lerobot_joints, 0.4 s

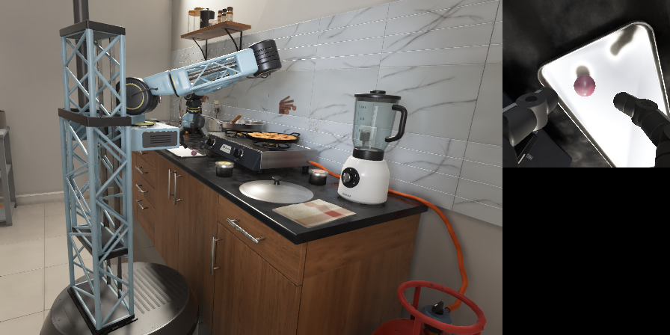R joints 42 69 86 143 -91 63 -37, 450 202 880, 14 16 -98, -76 65 0, 60, tips 0 -43 176, 30 125 157, 0 40 178, -30 122 160. Torso joints 481. Base. Camera -464 -1168 1157, 68 69 -23, 72 -69 7
{"j1.pos": 42.1, "j2.pos": 69.2, "j3.pos": 85.6, "j4.pos": 143.0, "j5.pos": -90.6, "j6.pos": 63.4, "j7.pos": -37.1, "grip.pos": 39, "thumb_x.pos": 0.0, "thumb_y.pos": -42.9, "thumb_z.pos": 175.7, "index_x.pos": 30.3, "index_y.pos": 124.8, "index_z.pos": 156.7, "middle_x.pos": 0.0, "middle_y.pos": 40.5, "middle_z.pos": 177.8, "ring_x.pos": -30.3, "ring_y.pos": 121.5, "ring_z.pos": 159.8, "t1.pos": 480.6, "forward.pos": 0.0, "left.pos": 0.0, "turn_left.pos": 0.0}

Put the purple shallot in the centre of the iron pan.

{"j1.pos": 40.6, "j2.pos": 71.3, "j3.pos": 81.6, "j4.pos": 143.2, "j5.pos": -95.6, "j6.pos": 62.9, "j7.pos": -35.0, "grip.pos": 30, "thumb_x.pos": 0.0, "thumb_y.pos": -36.3, "thumb_z.pos": 175.7, "index_x.pos": 30.3, "index_y.pos": 124.8, "index_z.pos": 156.7, "middle_x.pos": 0.0, "middle_y.pos": 33.8, "middle_z.pos": 177.9, "ring_x.pos": -30.3, "ring_y.pos": 124.8, "ring_z.pos": 156.6, "t1.pos": 481.7, "forward.pos": 0.0, "left.pos": 0.0, "turn_left.pos": 0.0}
